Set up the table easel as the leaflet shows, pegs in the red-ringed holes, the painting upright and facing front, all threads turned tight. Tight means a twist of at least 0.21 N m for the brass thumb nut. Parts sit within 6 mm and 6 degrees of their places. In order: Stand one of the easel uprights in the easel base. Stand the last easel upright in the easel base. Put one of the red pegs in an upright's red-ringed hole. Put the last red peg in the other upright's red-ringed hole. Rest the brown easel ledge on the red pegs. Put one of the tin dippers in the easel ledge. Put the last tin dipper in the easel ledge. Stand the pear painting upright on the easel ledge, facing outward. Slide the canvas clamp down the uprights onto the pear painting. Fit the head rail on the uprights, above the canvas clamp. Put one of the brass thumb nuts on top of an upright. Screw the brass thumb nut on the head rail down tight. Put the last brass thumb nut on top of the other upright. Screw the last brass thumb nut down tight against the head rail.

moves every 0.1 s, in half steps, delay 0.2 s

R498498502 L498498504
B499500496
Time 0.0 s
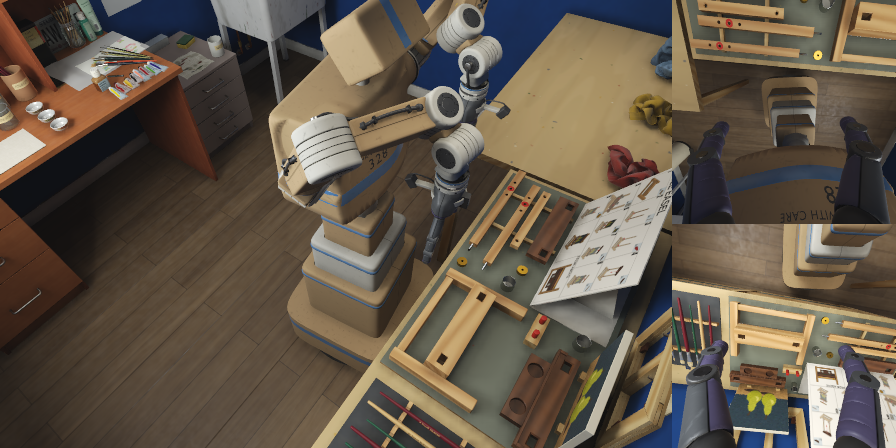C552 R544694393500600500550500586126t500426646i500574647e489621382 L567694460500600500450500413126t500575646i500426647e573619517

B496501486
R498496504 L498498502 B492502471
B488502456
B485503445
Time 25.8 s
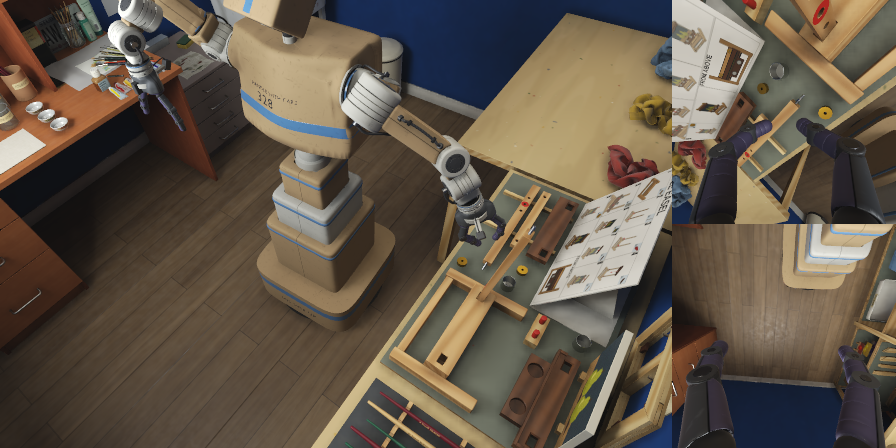C552 R369694500500600500583500444126t500426646i500574647e360621556 L582738420540592502408540500028t500523646i500478646e513640432

L530520539531522507500
L532520539531522507500
L534522541531522509500
L537522545531524509500
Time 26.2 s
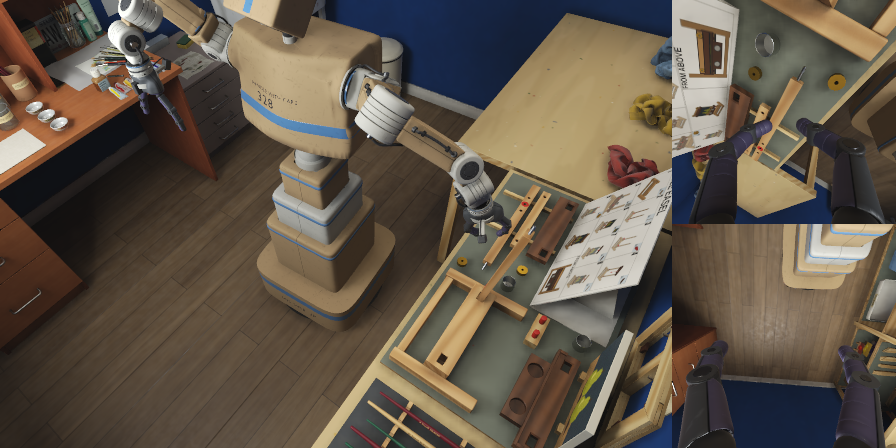C552 R369694500500600500583500444126t500426646i500574647e360621556 L588743428536592516408533522028t500523646i500478646e518646428

L539522544529522509500
L539522544529522509500e535542486
L538522542529522509500e533544489
L539524544529522509500e531550489
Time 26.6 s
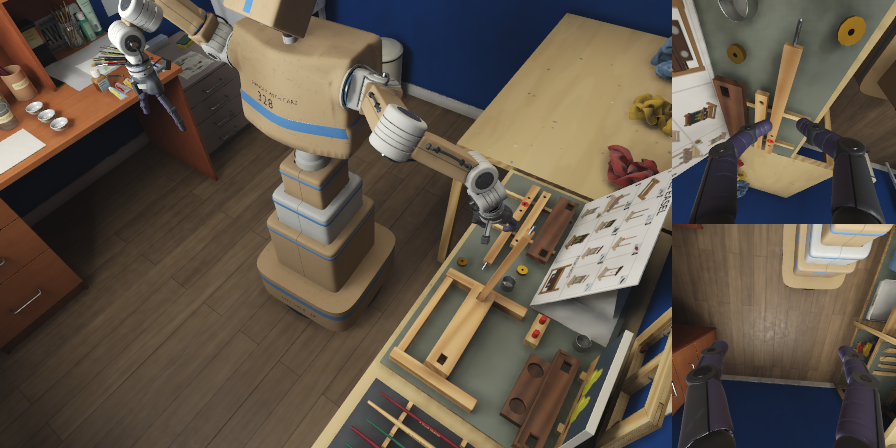C552 R369694500500600500583500444126t500426646i500574647e360621557 L596748437534589530412519543028t500523646i500478646e526655425

L537526545527520507500e529554491
L534530541523516506500e527550493
L525528532514510503500
L516520521
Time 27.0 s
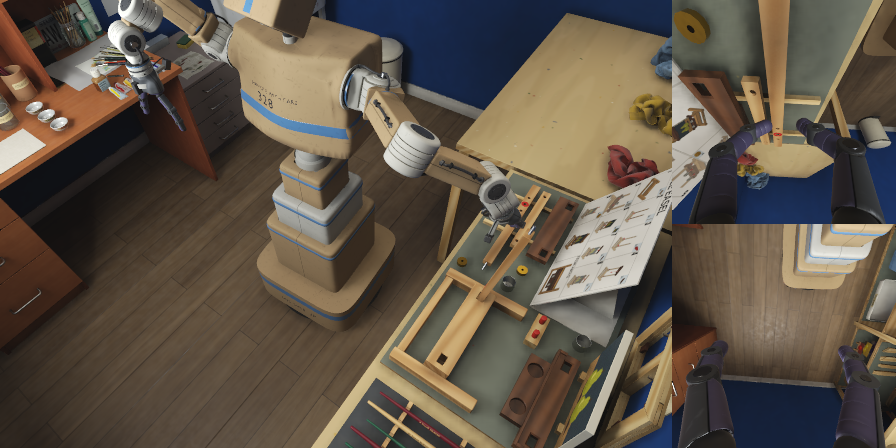C552 R369694500500600500583500444126t500426646i500574647e360621557 L604754445534584543419503558028t500523646i500478646e532666423

L507510511500502500500
hold
L498498502
L498496502500500500500
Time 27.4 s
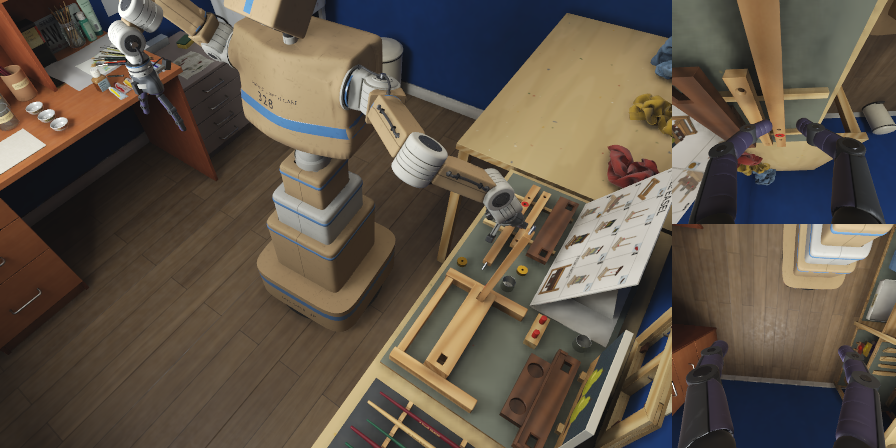C552 R369694501500600500583500444126t500426646i500574647e360621557 L607758449534582546420500560028t500523646i500478646e534669423

hold
hold
L513506511
L526514520
L528518523500500498500
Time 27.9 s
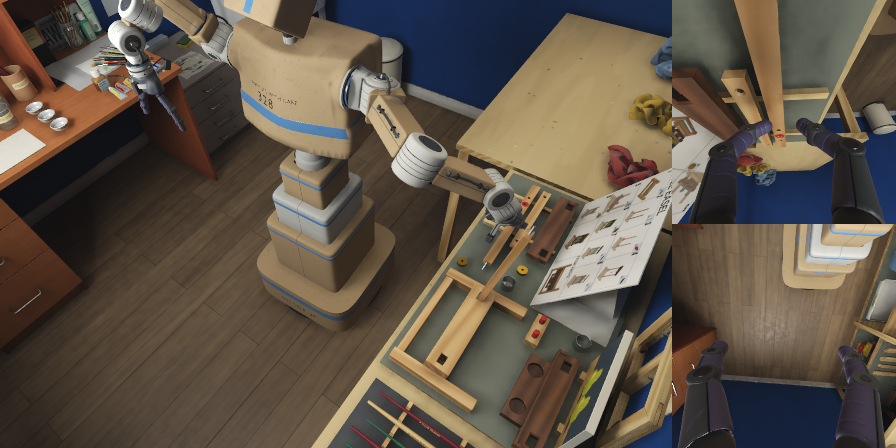C552 R368694500500600500583500444126t500426646i500574647e360621556 L607759449534582546420500561028t500523646i500478646e535670423

L522516520
L511516513
L505514506
L498510504
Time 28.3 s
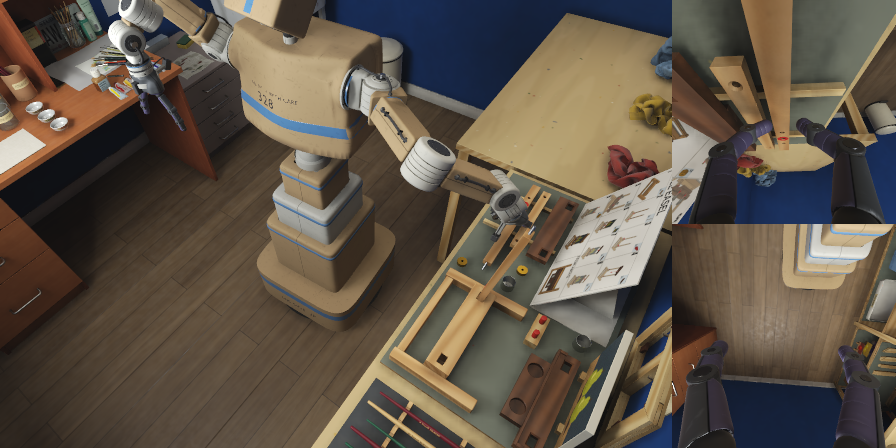C552 R369694501500600500583500444126t500426646i500574647e360621557 L612763453535582546420500561028t500523646i500478646e539674424

L495502507
L493498509
L493496509
L493498509
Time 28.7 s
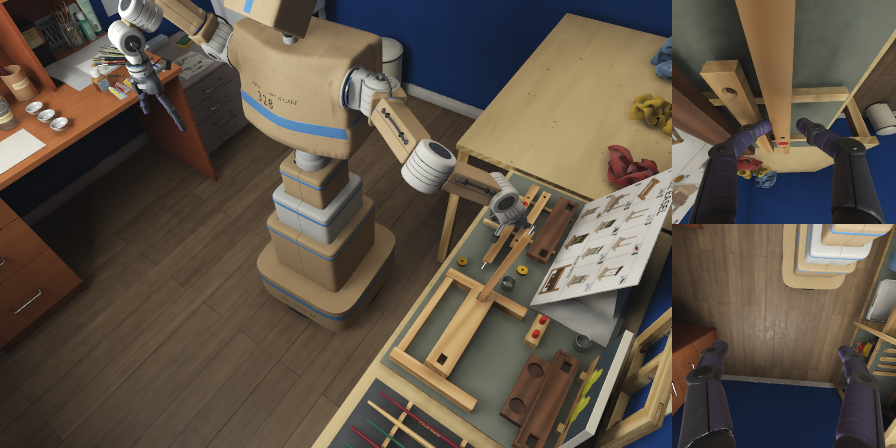C552 R369694500500600500583500444126t500426646i500574647e360621557 L611764454535582546420500561028t500523646i500478647e539675424

L493498507
L494502505
L498504502
L500506502
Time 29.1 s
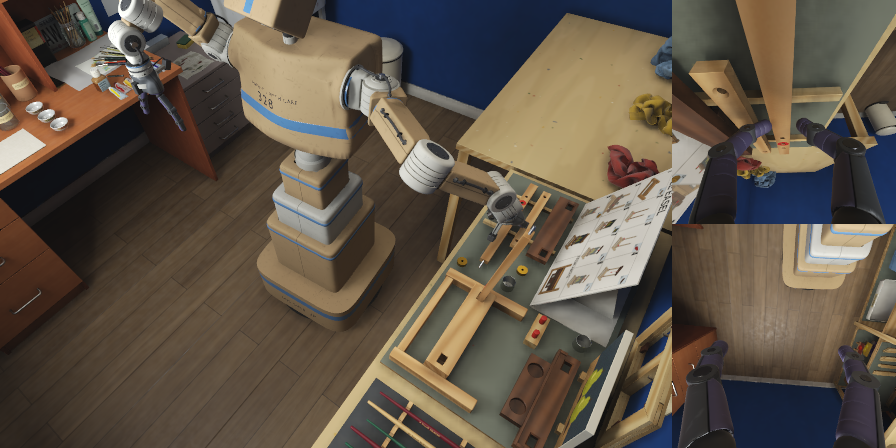C552 R369694501500600500583500444126t500426646i500574647e360621556 L610765455535582546420500561028t500523646i500478647e538675423

L502508502
L502506500
L502502500t500496500i500505500
hold
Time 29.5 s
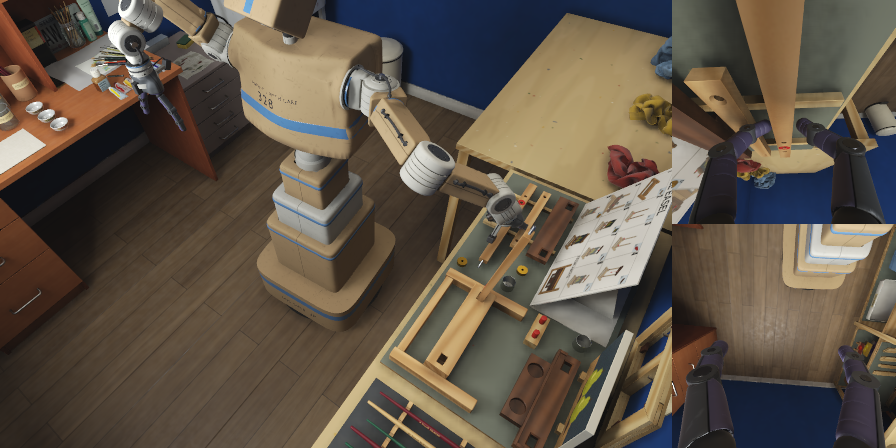C552 R369694500500600500583500444126t500426646i500574647e360621556 L611767454535582546420500561028t500523646i500478647e539676424

L500500502t500496500i500504500
Lt500499500i500501500
Lt500488495i500518492
Lt500476488i500534481
Lt500468482i500544470
Li500543472
hold
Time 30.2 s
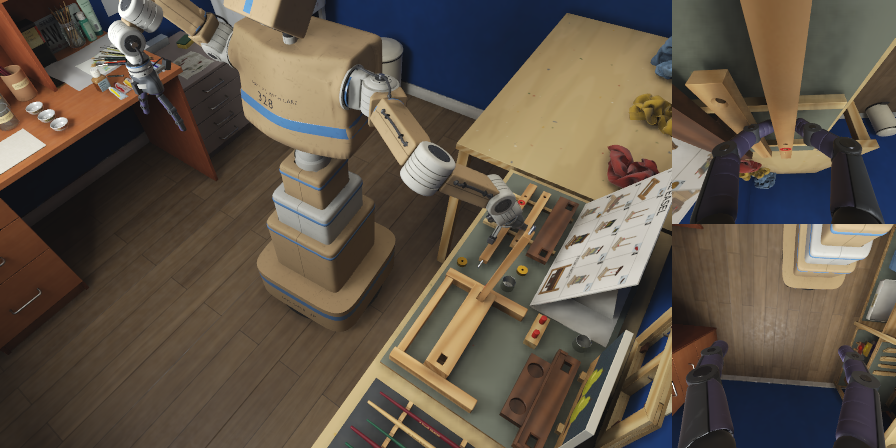C552 R369694500500600500583500444126t500426646i500574647e360621556 L611767454535582546421501561018t500518645i500483645e539676424

L498494504
L498478504t500471484
L497458506t500473486i500540475e490470499
L480446518t500478490i500533482
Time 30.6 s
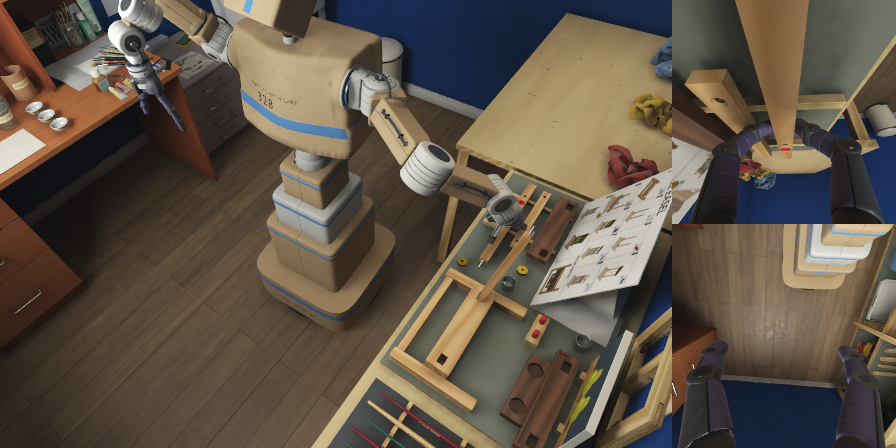C552 R369694500500600500583500444126t500426646i500574647e360621556 L611766454535582546420500561017t500517644i500483645e539675423

L457444534t500484494i500525489
L438452548t500482493i500528487
L429460555t500479490i500532483
L440470548t500475488i500536480e456476500
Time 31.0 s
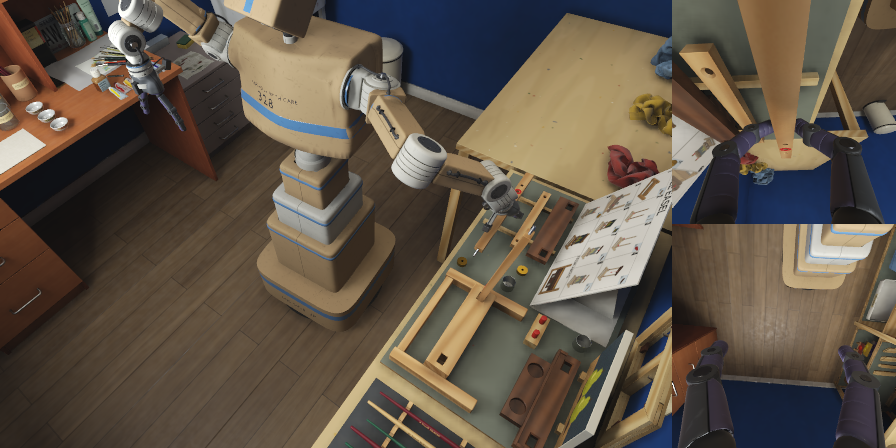C552 R369694501500600500583500444126t500426646i500574647e360621556 L603756460535582545421501561018t500518645i500483645e530668422

L459480534t500472485i500539476
L482488518t500470483i500543472
L495494507
hold
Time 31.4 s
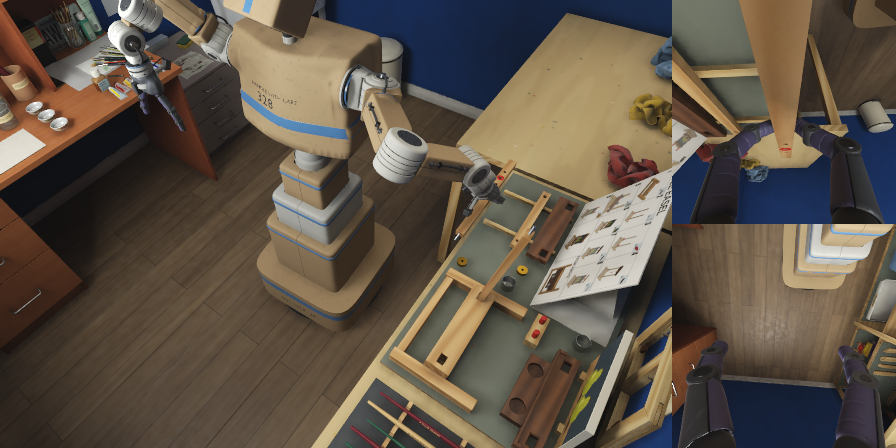C552 R369694501500600500583500444126t500426646i500574647e360621556 L594752467535582545421501561017t500517645i500484645e524664422

hold
B500500498
B502501490
B505502474
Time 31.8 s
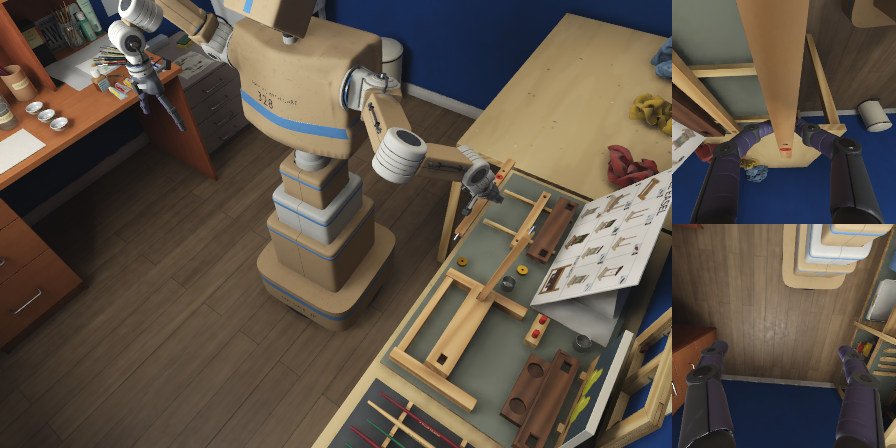C552 R369694501500600500583500444126t500426646i500574647e360621557 L594752467535582546421500561017t500517645i500484645e523664422

L498496502 B509503456
B512504442
L498496502 B514505435
B514505433
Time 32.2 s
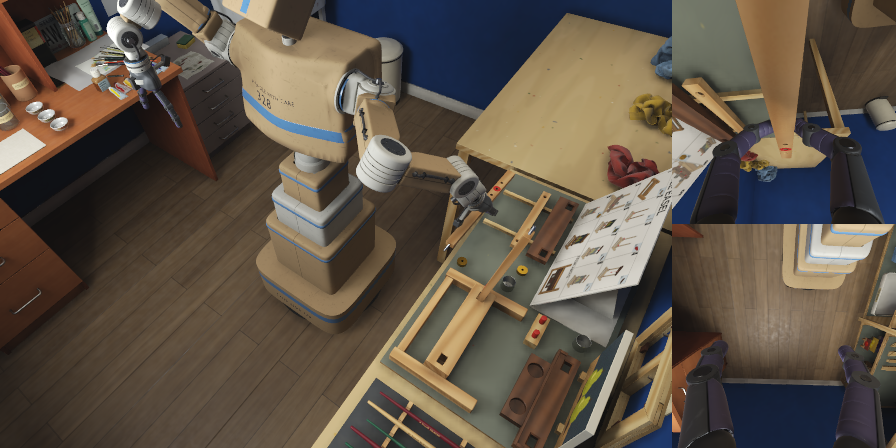C552 R364694508500600500576500435126t500426646i500574647e362621564 L584752450540582542428500569017t500517645i500484645e509664413

B512504441
B509503454
B506502470
hold
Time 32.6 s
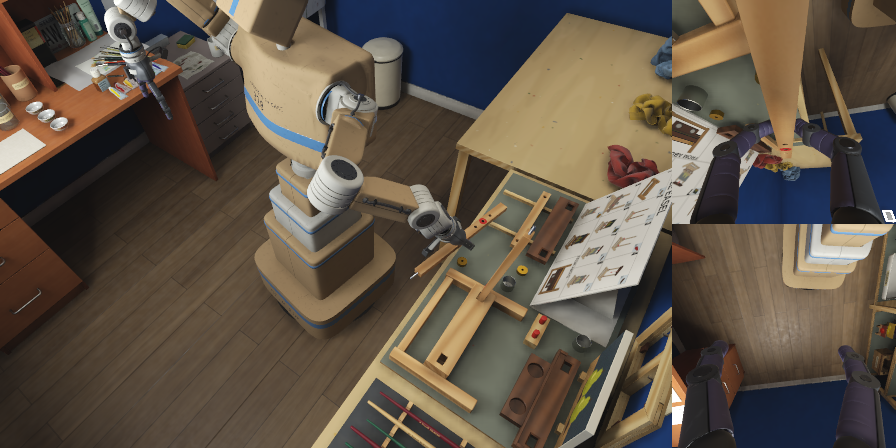C552 R359694520500600500564500423126t500426646i500574647e366621576 L566752426546582534440500580017t500517645i500484645e486664402

hold
hold
hold
hold
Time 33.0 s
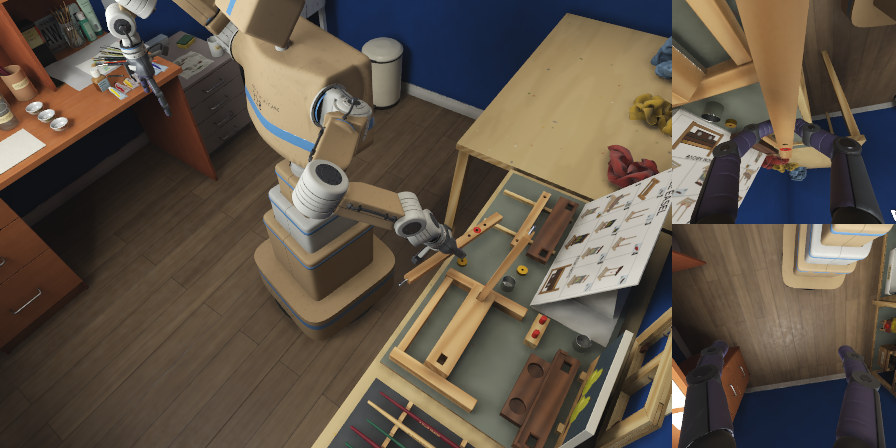C552 R359694522500600500563500422126t500426646i500574647e367621578 L564752423547582533442500581017t500517645i500484645e483664401

L495488492492492499500
L490480481482484498500
L485474473474480497500
L483470470470476497500
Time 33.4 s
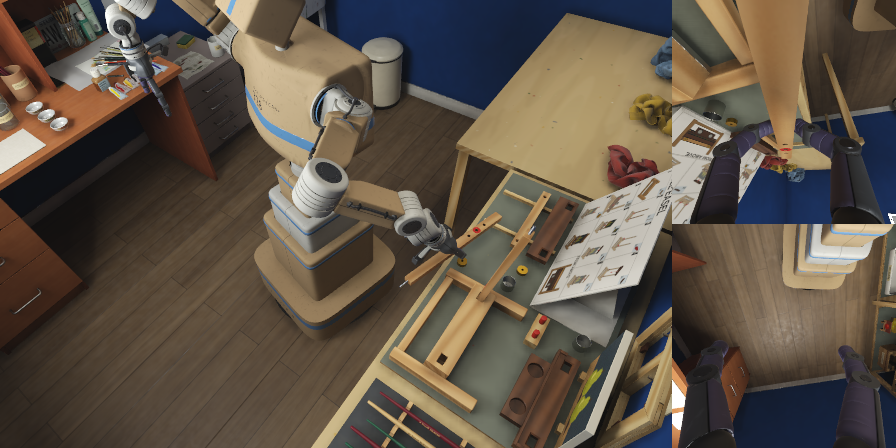C552 R358694522500600500563500422126t500426646i500574647e367621577 L563750422546583532439504579017t500517645i500484645e483663401

L483468466469474495500
L483468466469474495500
L482468464469474495500
L482466464468474497500
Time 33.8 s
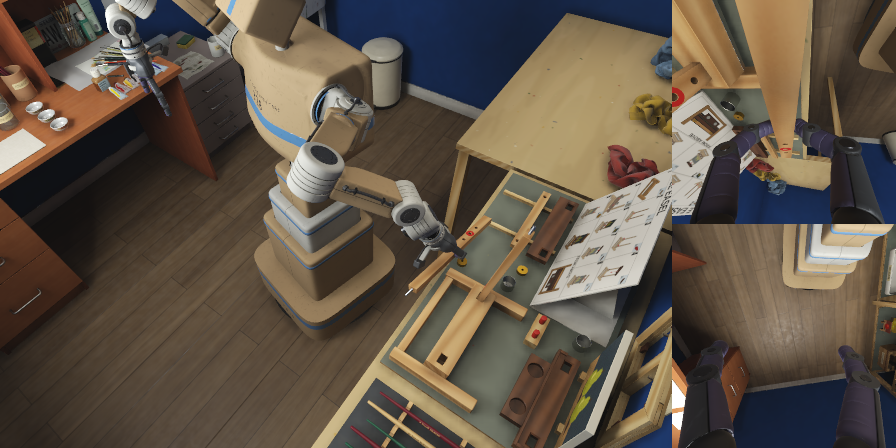C552 R358694522500600500563500422126t500426646i500574647e367621577 L560745414544587522427521565017t500517645i500484645e482655404

L484468463468474497500
L486468463468474497500
L488466461470474497500
L488464459470474497500e488468523
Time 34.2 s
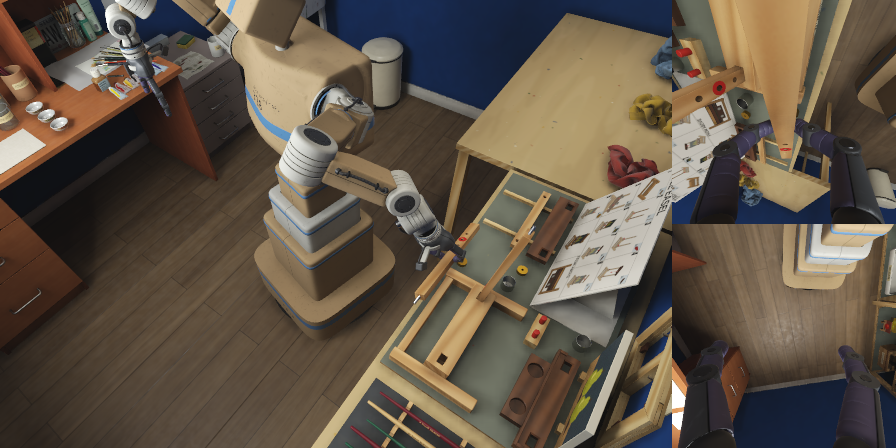C552 R358694522500600500563500422126t500426646i500574647e367621577 L556739405544590509417537541017t500517645i500484645e478647409

L490466459470474497500
L492466457468474497500
L493464454468474497500
L493462454470474499500
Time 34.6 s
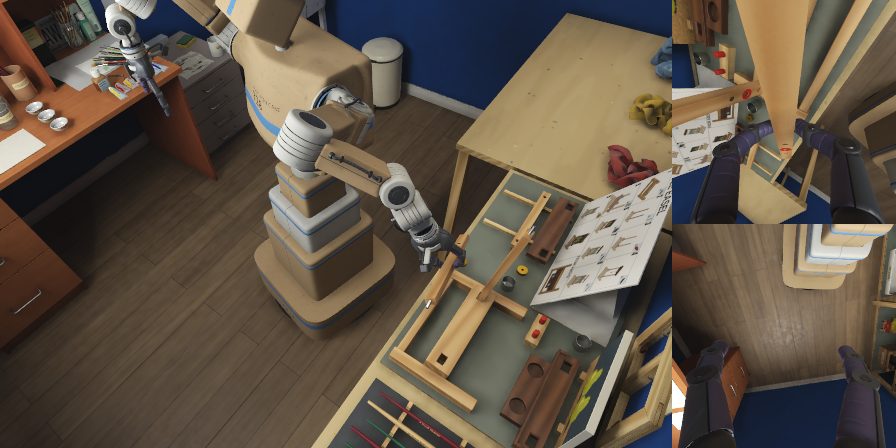C552 R358694522500600500563500422126t500426646i500574647e367621577 L554732395545589497412545516017t500517645i500484645e476641413

L495462452470474499500
L497462452468476499500
L497462452468476501500
L497462450468474501500
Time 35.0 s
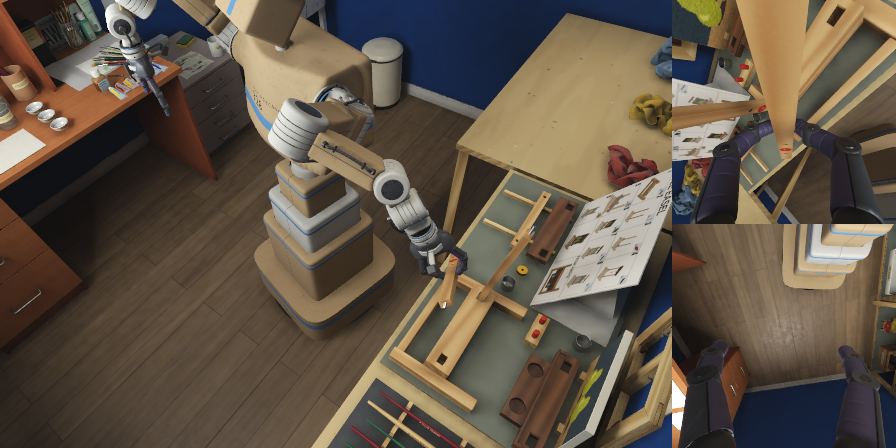C552 R358694522500600500563500422126t500426646i500574647e367621577 L553725385547587486412546489017t500517645i500484645e475638416

L497462450468474501500
L497464450468474501500e497488510
L497462450468476501500
L497462450466476503500
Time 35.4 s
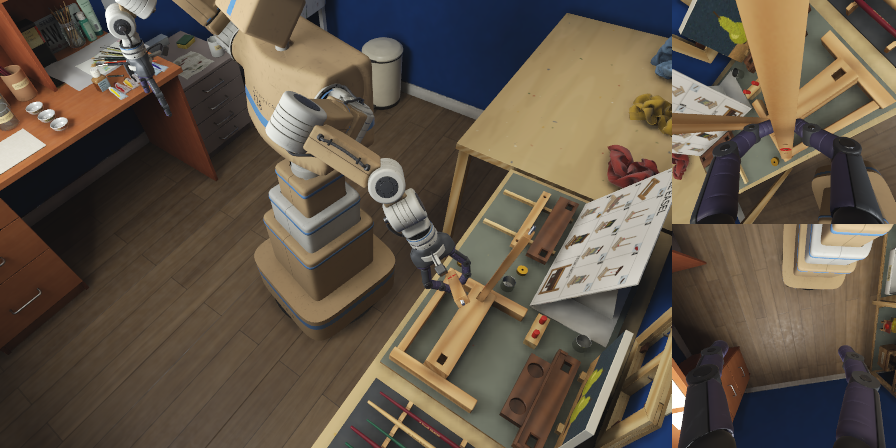C552 R358694522500600500563500422126t500426646i500574647e367621577 L552718374550583476416540463017t500517645i500484645e474635418

L497464450466476503500
L497464450466476503500
L497464448466476503500
L495464450466478505500
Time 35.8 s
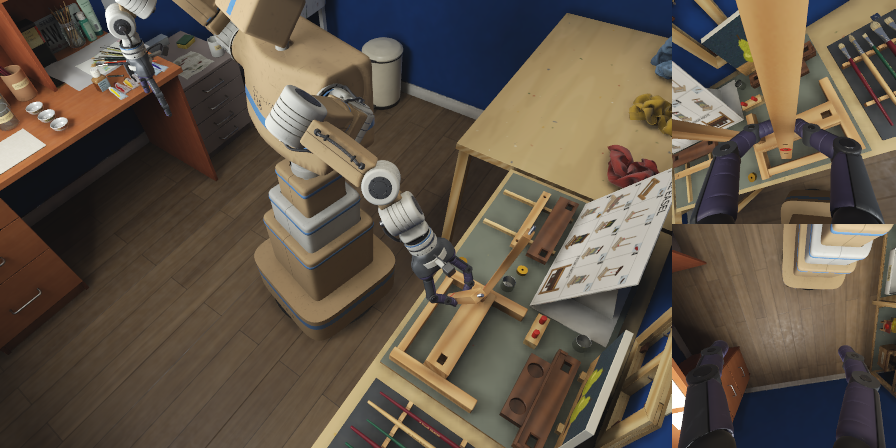C552 R358694522500600500563500422126t500426646i500574647e367621577 L552711362553578466424527441017t500517645i500484645e474634419

L497464450468478505500
L497468452468478505500
L496496458470480505500
L493524473478484502500
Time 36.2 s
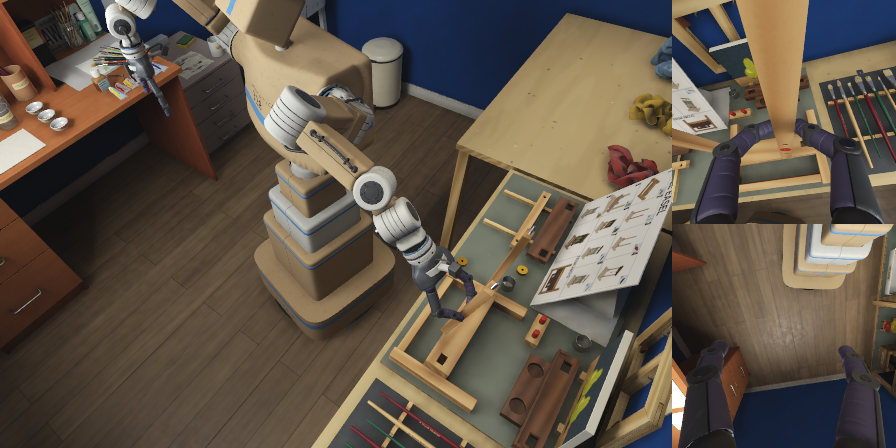C552 R358694522500600500563500422126t500426646i500574647e367621578 L551704351556571458434509425017t500517645i500484645e474635419

L495534486488492501500e494524484
L496530498
L499516506498500500500
hold
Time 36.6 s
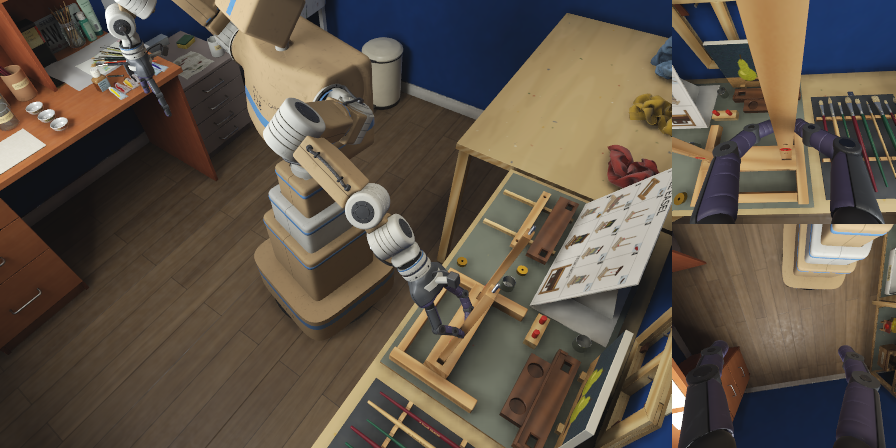C552 R358694521500600500563500422126t500426646i500574647e367621578 L550710347559568456440500420017t500517645i500484645e473639416

hold
hold
hold
L500508502
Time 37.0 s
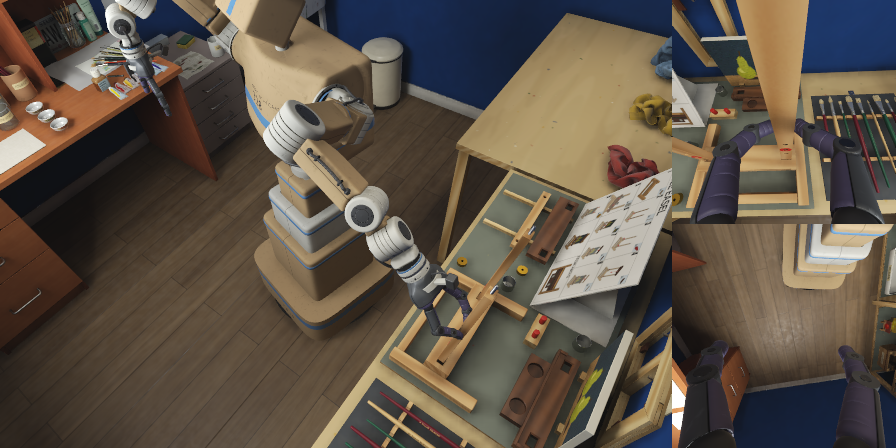C552 R358694522500600500563500422126t500426646i500574647e367621578 L550711347559567455440500420017t500517645i500484645e473639415

L498518502500500498500
L496520502
L496516504
L499516506
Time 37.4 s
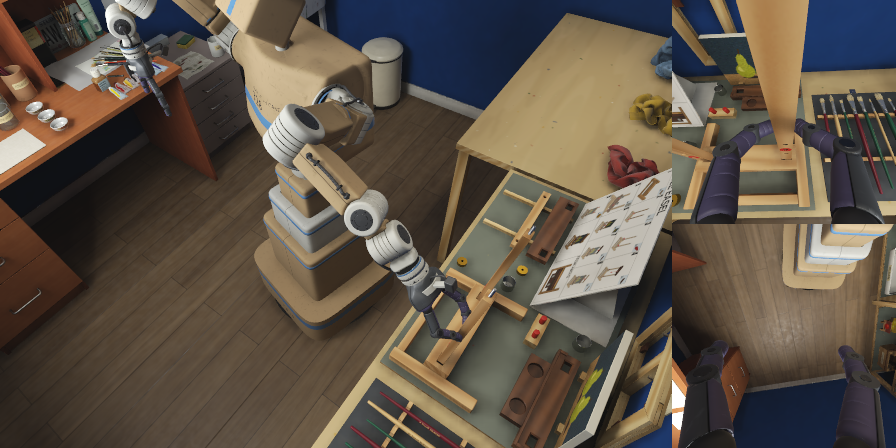C552 R358694522500600500563500422126t500426646i500574647e367621578 L549714347559567455440500420017t500517645i500484645e472642414

L499520506
L498530504
L497536506
L497532506
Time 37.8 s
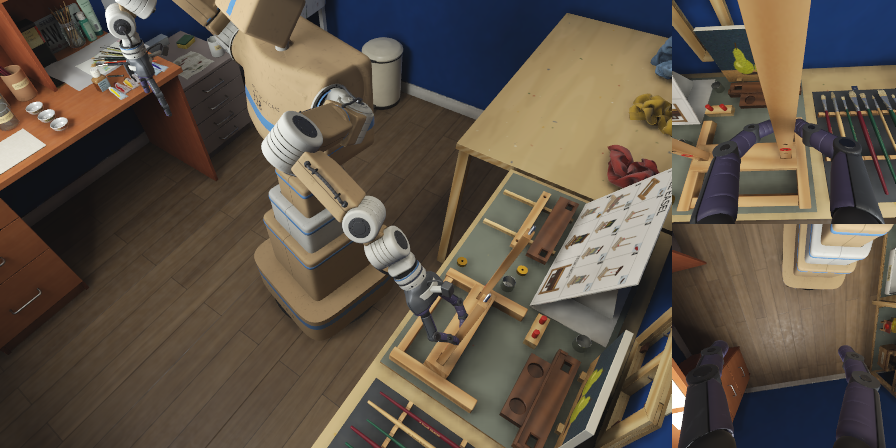C552 R358694522500600500563500422126t500426646i500574647e367621578 L549720347559567455440500420017t500517645i500484645e471645413

L497522506
L498510504
hold
hold
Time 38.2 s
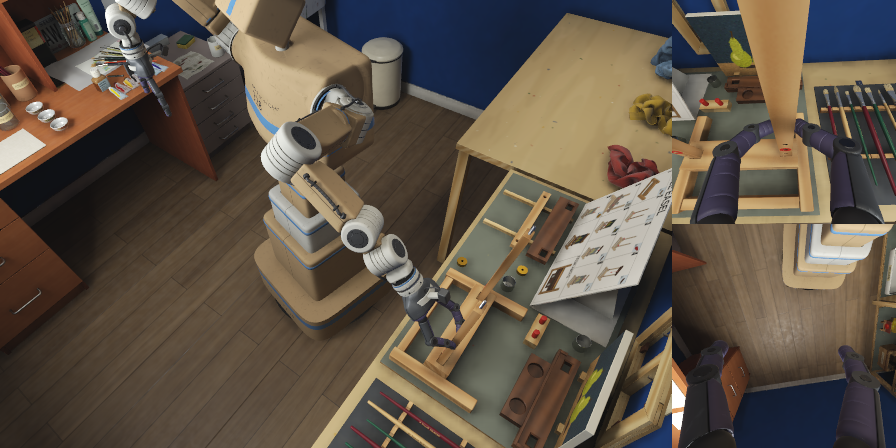C552 R358694522500600500563500422126t500426646i500574647e367621578 L548725348560567455440500420017t500517645i500483645e470649411

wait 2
Lt500484493i500524489
Lt500501500i500501500
Lt500502500i500498500
L500500502500498502500t500504500i500496500
hold
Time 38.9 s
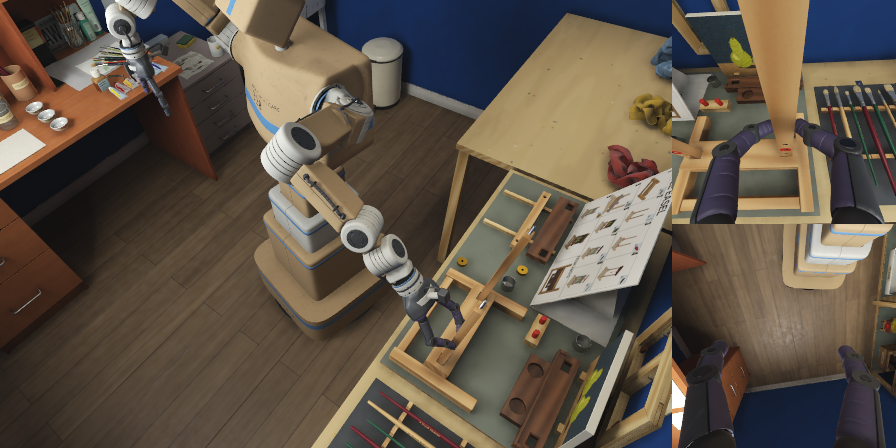C552 R358694522500600500563500422126t500426646i500574647e367621577 L548725348560567455440500420020t500519645i500482646e471649411

L498494504500500500500
L491484511t500501500i500498500e493486511
L481474516t500502501i500497501
L476468522t500503501
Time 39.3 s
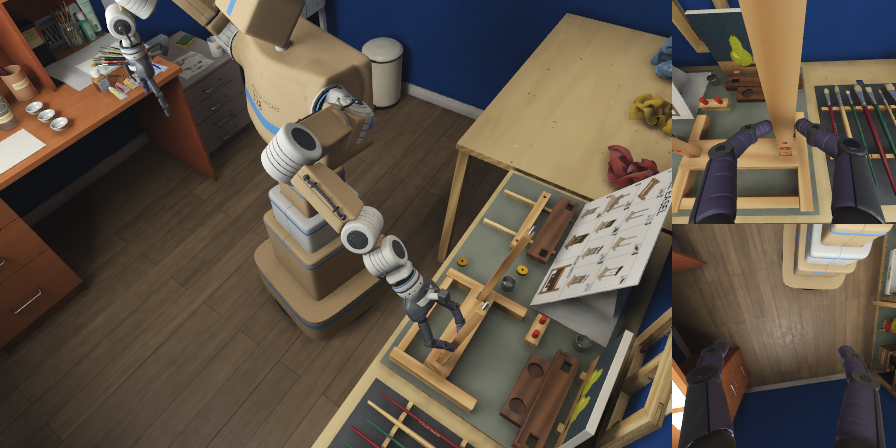C552 R358694521500600500563500422126t500426646i500574647e367621578 L548725348559567456440500420026t500522645i500479646e470648412

L474464523
L476468522
L482476518i500499500
L491486511
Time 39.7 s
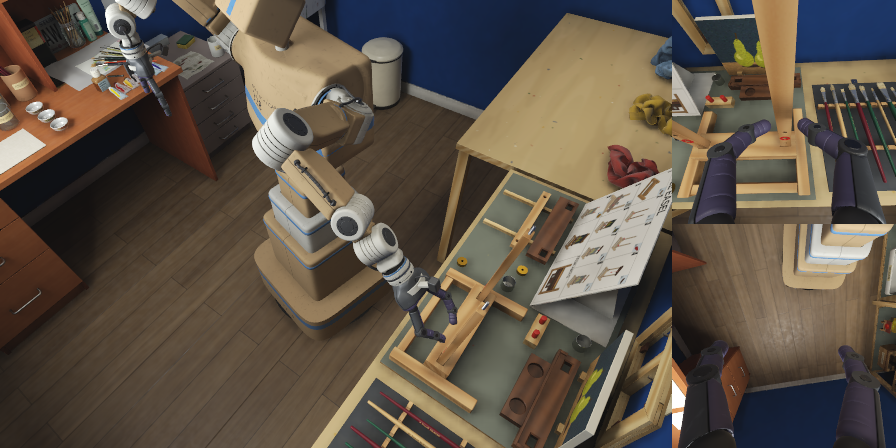C552 R358694522500600500563500422126t500426646i500574647e367621578 L543719351559567455440500420031t500524646i500477646e467644416

hold
hold
hold
L509512513500492498500t500496500i500505500
L519530528501484494500
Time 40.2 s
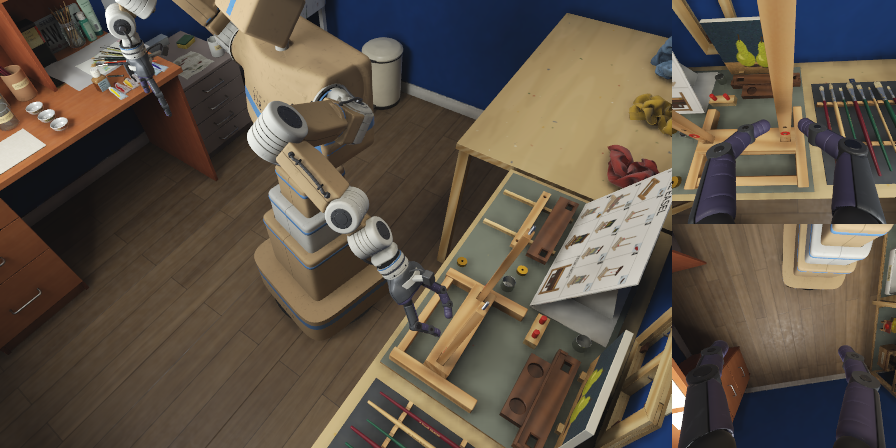C552 R358694522500600500563500422126t500426646i500574647e367621577 L541717353560567456440500420032t500524646i500476646e465642418

L528550543503476490500t500496500
L537564551503470488500t500493498i500511497e485564473
L551570549503466488500t500500501i500501500e500572464
L564570542503466488500t500492497i500513495e516578458
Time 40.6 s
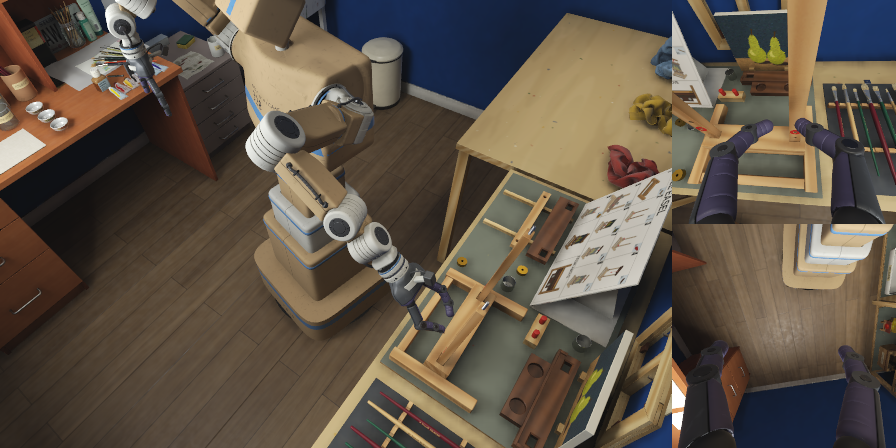C552 R358694522500600500563500422126t500426646i500574647e367621577 L546725359568564464450504413023t500520646i500480646e462651414

L578566533501466490500t500502501i500496501e534580454
L585558522497468492500e554572454
L595548509493468495500
L598538498491470495500
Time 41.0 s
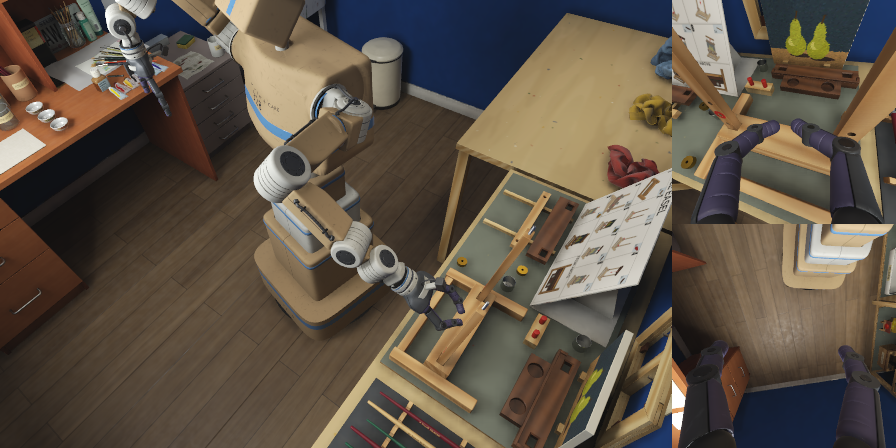C552 R358694522500600500563500422126t500426646i500574647e367621578 L557738366578560481470508405010t500515644i500488644e466663408

L588530495492478497500
L576524496492484499500
L562522498494490501500
L554524499496494500500
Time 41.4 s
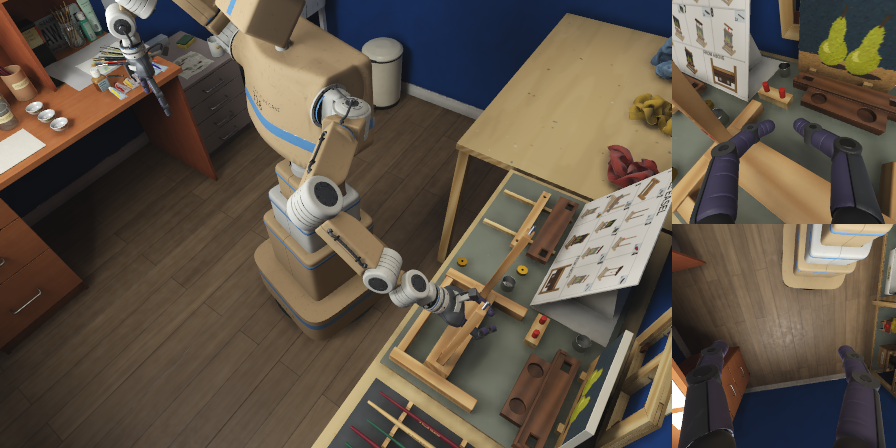C552 R359694521500600500563500422126t500426646i500574647e367621578 L577747367583556495491504400021t500519646i500482646e481675400

L550526499
L546526499
L538522500
L526516501
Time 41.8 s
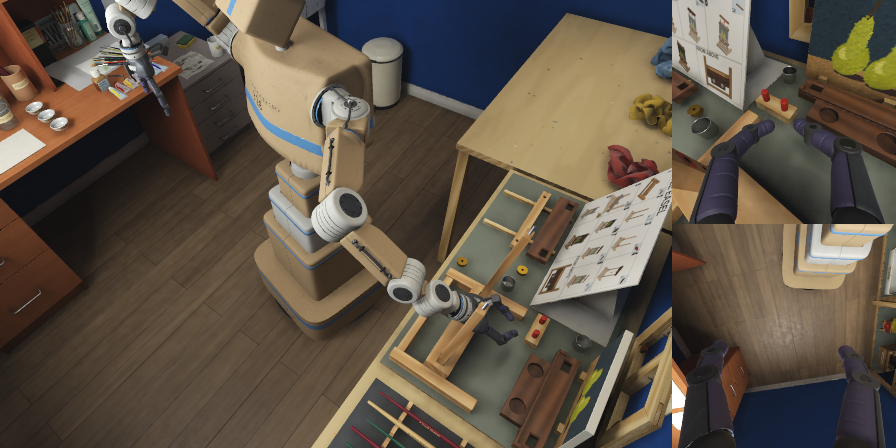C552 R358694522500600500563500422126t500426646i500574647e367621578 L590754366583556498497502400021t500519646i500481646e495684398

L514506503
hold
hold
hold
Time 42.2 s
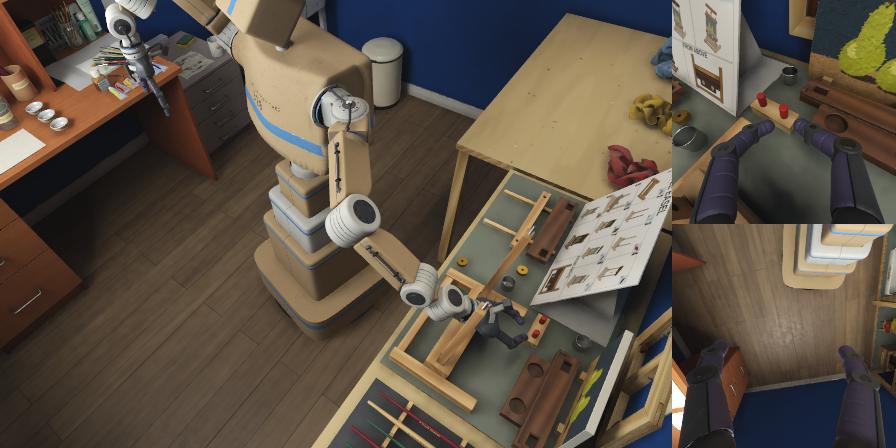C552 R358694522500600500563500422126t500426646i500574647e367621578 L595757366583556498497502400021t500519646i500481646e498687398

hold
L516508502
L530516503498500500500
L536520502
L532518501
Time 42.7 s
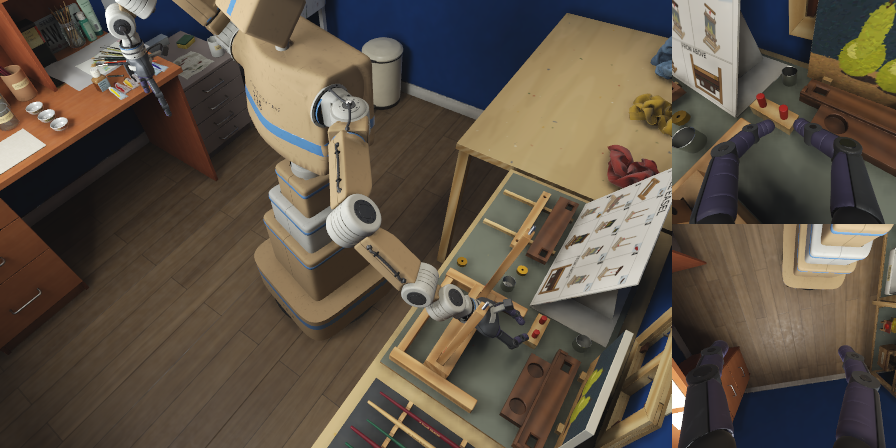C552 R358694522500600500563500422126t500426646i500574647e367621578 L597758366583556498497501400021t500519646i500481646e501689398

L526514501
L522512502t500496500i500504500
L514506503500502500500e511520505
Lt500496500e496512504
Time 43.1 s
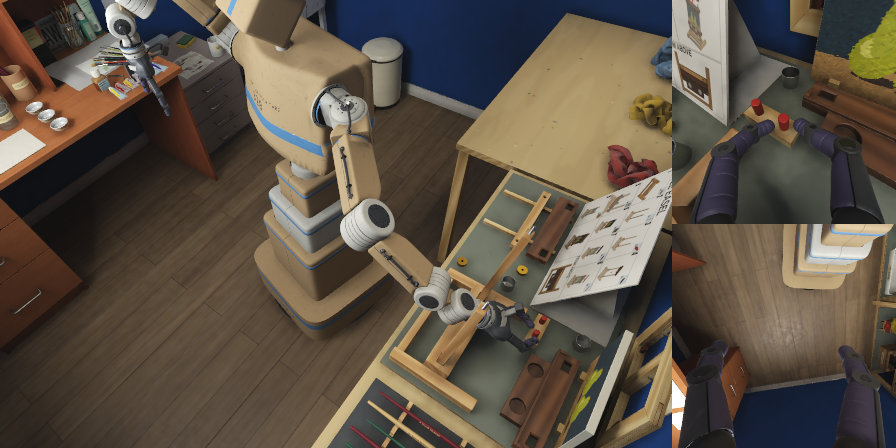C552 R358694522500600500563500422126t500426646i500574647e367621578 L603762366583556498497501400021t500519646i500481646e508693399

Lt500496500i500504500
Lt500496500i500504500
Lt500496500e496506502
Lt500497499i500504499
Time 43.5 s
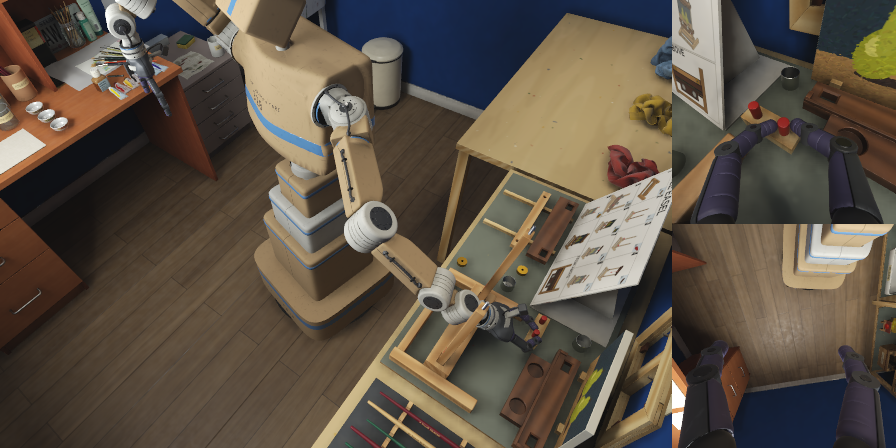C552 R358694522500600500563500422126t500426646i500574647e367621578 L604763366583556497496501400012t500514646i500485646e507695400

Lt500492496i500512494
Lt500487493i500520490
L500494504t500486493i500521489
L500482504i500521491
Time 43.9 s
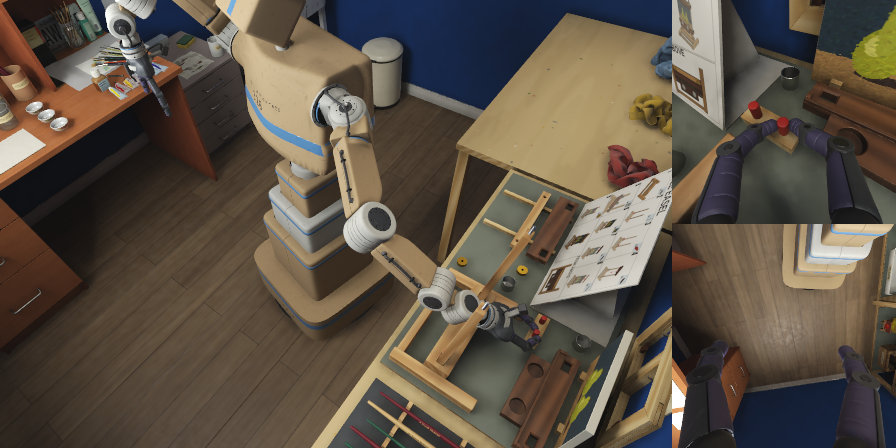C552 R358694522500600500563500422126t500426646i500574647e367621578 L604763366583556497496501400010t500513646i500486646e507696400

L498468504
L496460502i500520491
L490458503
L468458503
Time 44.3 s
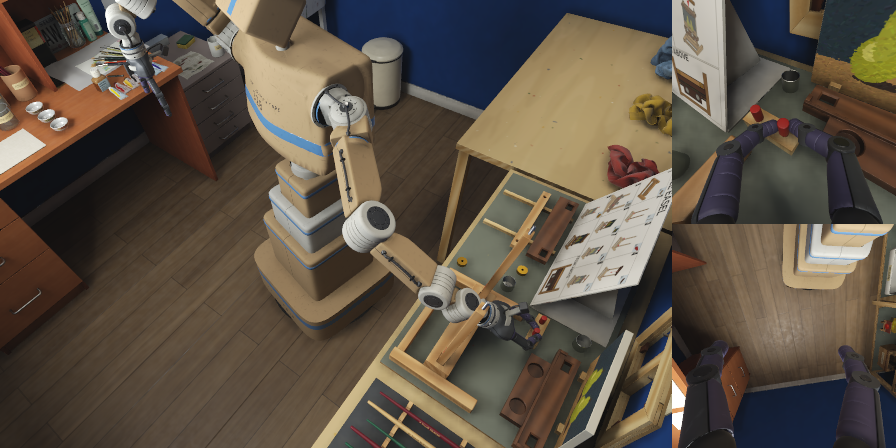C552 R358694522500600500563500422126t500426646i500574647e367621578 L604759366583556497496501400008t500512645i500487646e505692399

L444454504498498500500
L430448503492494501500
L430446501484488502500
L445458497476484502500
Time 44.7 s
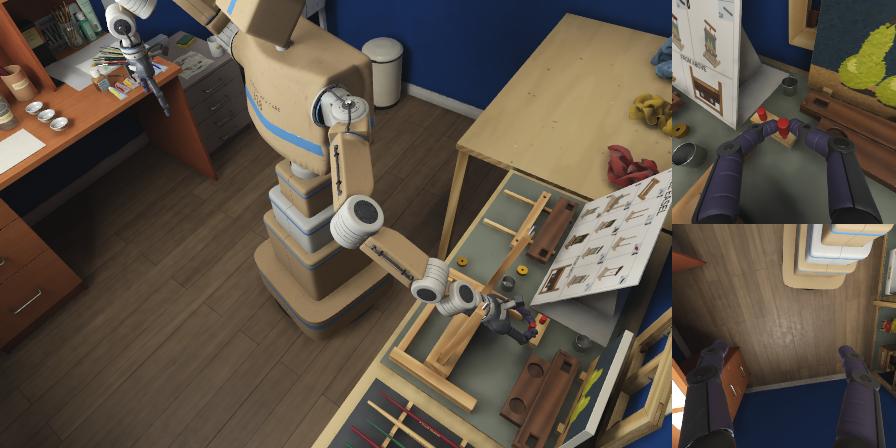C552 R359694522500600500563500422126t500426646i500574647e367621578 L598752366583556497496500400008t500512645i500487646e498686398

L457468496468480505500
L466474497466476505500
L466474499466476505500
L465478508466476503500
